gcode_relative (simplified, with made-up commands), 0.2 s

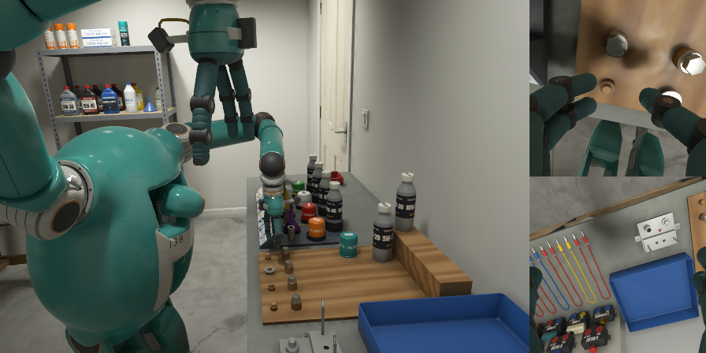R 388 -327 493, 0 0 -100, 0 100 0, 126, tips 0 -75 146, 12 74 147, -12 74 147. L 333 207 81, -1 3 -100, 42 -91 -3, 36, tips 0 27 146, 12 -26 147, -12 -26 147. Base. Camera 534 -736 572, -22 93 -29, 98 22 -4

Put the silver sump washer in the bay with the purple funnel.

T2 G91 G1 X-0.3 Y-40.6 Z-16.6 A-0.1 B0.4 C-3.6 S35.9
